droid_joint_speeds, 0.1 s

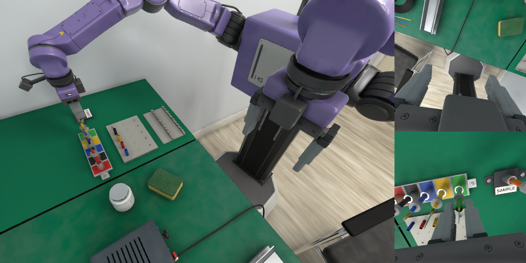R joints 122 33 19 60 121 80 -15, 610 -429 120, -1 0 -100, -17 -99 0, 20. L joints 151 34 55 103 -10 -106 86, 431 137 340, 0 0 -100, 0 -100 0, 94. Torso joints 665. Base. Camera 692 182 600, -51 -44 -74, -71 70 7

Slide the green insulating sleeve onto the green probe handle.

[0.24, 0.13, -0.08, 0.40, -0.06, -0.16, 0.18, 0.79, 0.00, 0.00, 0.00, 0.00, 0.00, 0.00, 0.00, 0.00, 0.000, 0.000, 0.000, 0.00]
